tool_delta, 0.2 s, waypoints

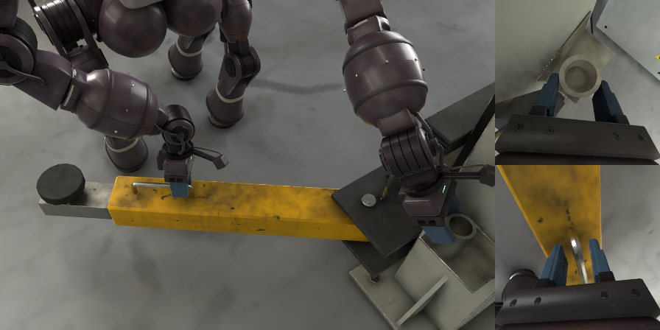R -156 893 621, -2 97 -24, -6 -24 -97, 35. L 352 704 410, 55 78 -30, -48 0 -88, 51. Camera 1109, 0 79 61, 100 0 0

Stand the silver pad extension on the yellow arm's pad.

R500500500 L498499501500500500511
